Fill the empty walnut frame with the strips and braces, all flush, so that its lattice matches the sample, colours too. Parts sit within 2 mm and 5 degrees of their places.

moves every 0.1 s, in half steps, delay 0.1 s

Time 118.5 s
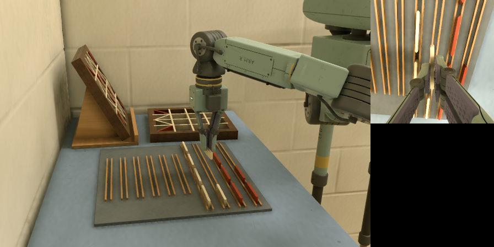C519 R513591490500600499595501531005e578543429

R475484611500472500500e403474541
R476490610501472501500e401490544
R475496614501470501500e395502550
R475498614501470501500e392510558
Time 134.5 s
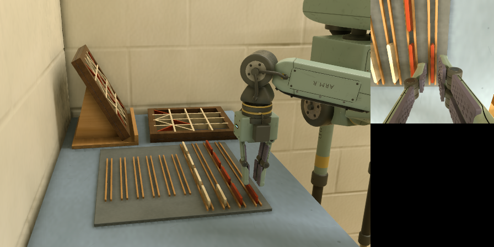C519 R539600453500600500599500516018e624554427

hold
hold
hold
R500510500
R500522500
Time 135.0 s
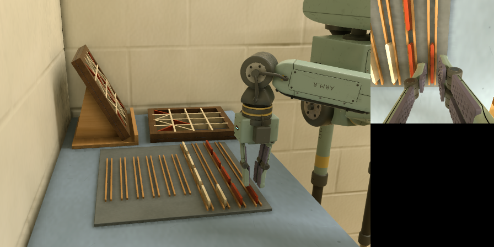C519 R539601453500600500599500516018e624555426

R501524499
R501516499500500500482
R500508500
hold
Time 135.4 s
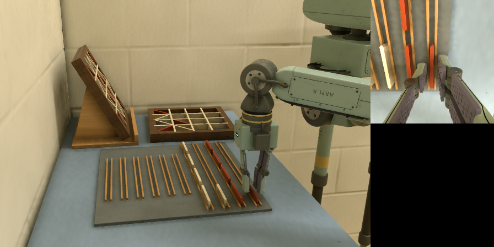C519 R539605452500600500599500516014e624557426

R500502500
hold
hold
R499492499
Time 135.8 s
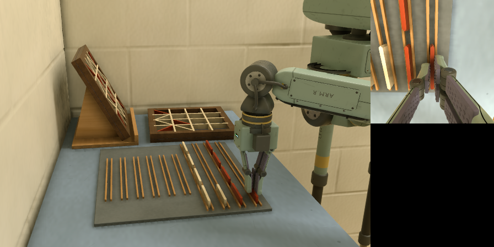C519 R539605452500600500599500516006e624557426

R499480501
R494464514500502500500
R490456532499506499500
R480454562499512499500
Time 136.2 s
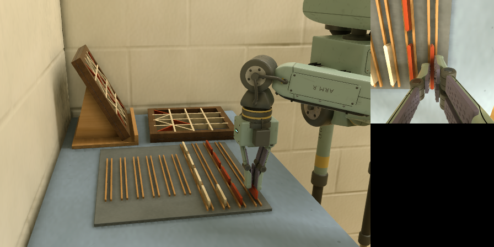C519 R538600454500600500599500515005e622553426

R472460586500516500500
R466468600500518500500
R466476603501518499500
R465480607501520499500
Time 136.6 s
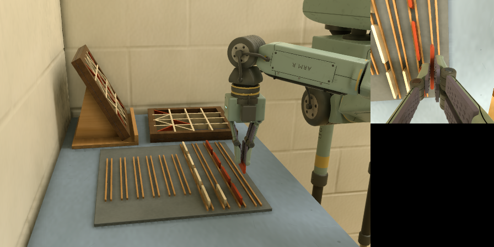C519 R533593469500600498600500506005e611546426

R466486603501518499500
R466490603503518500500e392478516
R464492606503518500500e380492520
R465494604500520500500e378496527
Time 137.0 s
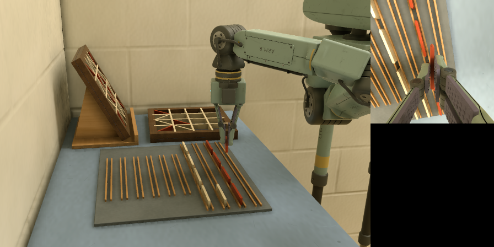C519 R525589494501600499600499490005e583538430

R465494604500520500500e370508535
R466496606500518500500e376504545
R466498606501518499500e386494558
R465500604503520500500e386512564
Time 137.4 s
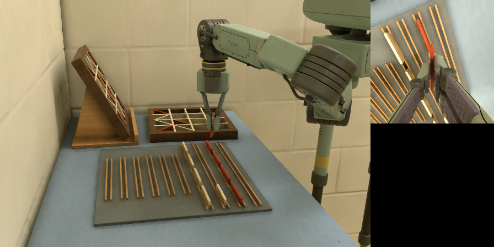C519 R518588516502600498597498477005e557538440

R465500604501520501500e392514570
R464504606501518501500
R465504604500518500500
R465506607501520499500
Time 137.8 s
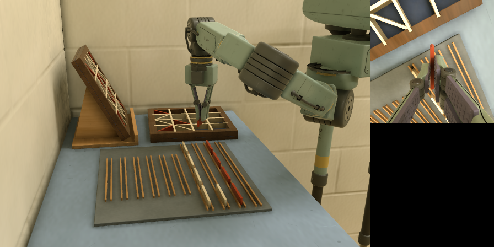C519 R511589537502600498593497464005e536538456

R464508606501520501500
R465508601501518501500
R465510604501518501500
R465514604501518501500
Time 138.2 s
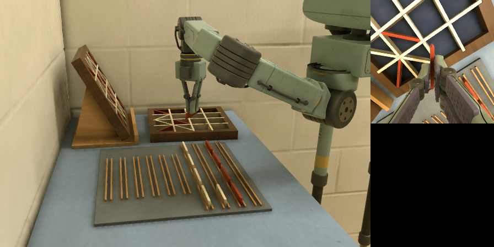C519 R505590557503600497588496453005e526538471

R465518601501518501500
R469520586501516501500
R474522570503514500500
R481522546503510500500
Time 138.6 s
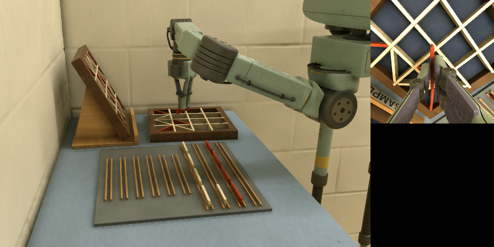C519 R498594579503600497581496441005e516542495

R488520528501506501500
R493516515
R497510506
R497504500500500500500
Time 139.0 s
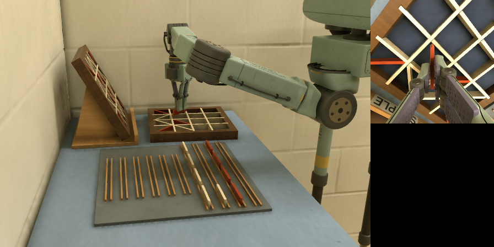C519 R496598585503600498578497438005e514544499

hold
hold
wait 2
R501508501499500499500
R501514501497500497500
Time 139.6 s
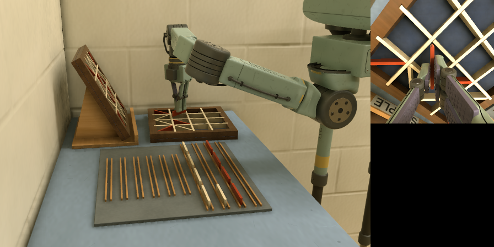C519 R496598585503600498578496438005e514544499

R501514501
R500508500
R501506499
R499508499
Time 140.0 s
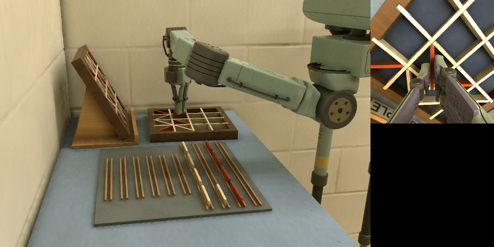C519 R496600585504600496578495438005e514545500

R499512499
R500516500
R501518501
R501514501
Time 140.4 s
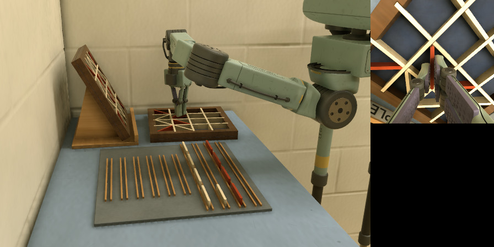C519 R496603585504600496578495438005e513546499

R500508500
hold
hold
R500502500500500500510
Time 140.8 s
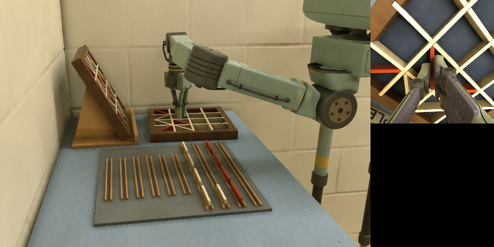C519 R496604585504600497578495438005e513547499

R500502500500500500503
hold
hold
hold
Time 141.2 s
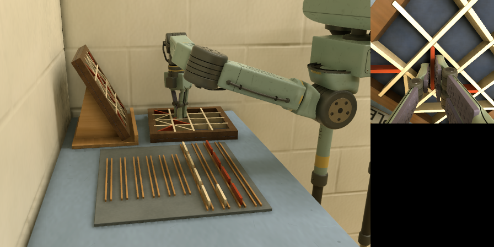C519 R496605585504600497578495438008e513547499

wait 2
R500490500
R501480496500500500510
R504466482500496500500
R507462462500492500500
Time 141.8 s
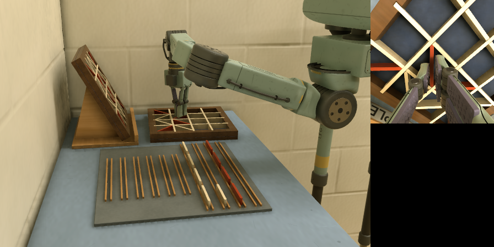C519 R496602585504600497578495438011e513546499

R512460432500488500500
R515466410499484501500
R519474397499482501500
R521480396500482500500
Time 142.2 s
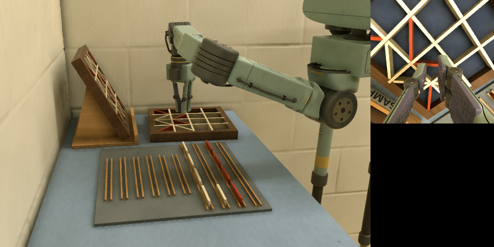C519 R499594570503600497584496446018e518541487

R521486393500482500500
R518490393500482500500
R520492391497480500500
R521494390499480499500
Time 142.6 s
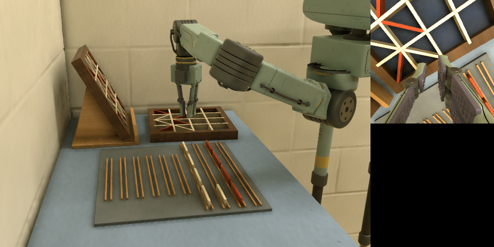C519 R503591545502600498591497459018e531540462

R521496390500480500500
R521498390500480500500
R521498393499482501500
R519498394499482501500
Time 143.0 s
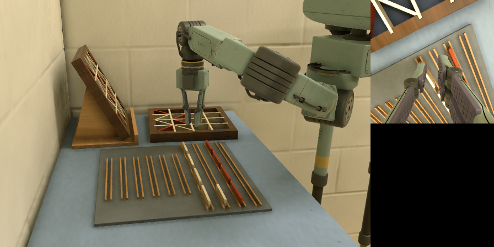C519 R507590523501600499596498472018e547542444

R520502391499482499500
R520502391499480499500
R519504394500480500500
R519504394499482501500
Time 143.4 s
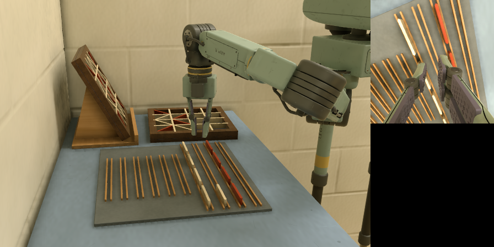C519 R512591500501600499599499485018e566547431

R519508394499482501500
R520508391500482500500e598504474
R520510391500480500500e605486484
R519512394499480501500e593494490
